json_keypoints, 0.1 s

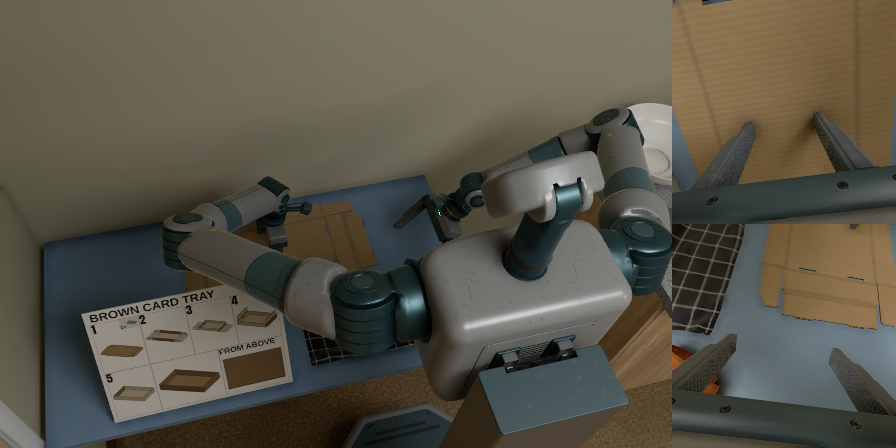R 503 -36 57, 2 58 -82, 100 0 3, 128. L 588 307 15, 0 0 -100, -100 -1 0, 80. Base. Camera -386 438 1550, 55 -17 -82, -24 -97 4
{"right": {"points": [500.4, -105.3, 154.8, 429.3, -36.4, 54.5, 577.2, -36.1, 59.0]}, "left": {"points": [587.6, 306.8, 134.9, 537.5, 306.9, 14.9, 637.9, 307.6, 14.9]}, "base": [0.0, 0.0, 0.000]}

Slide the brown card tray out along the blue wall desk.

{"right": {"points": [500.7, -105.0, 154.9, 429.6, -36.2, 54.5, 577.5, -35.8, 59.0]}, "left": {"points": [587.5, 274.3, 129.8, 537.2, 274.1, 9.8, 637.6, 274.7, 9.7]}}
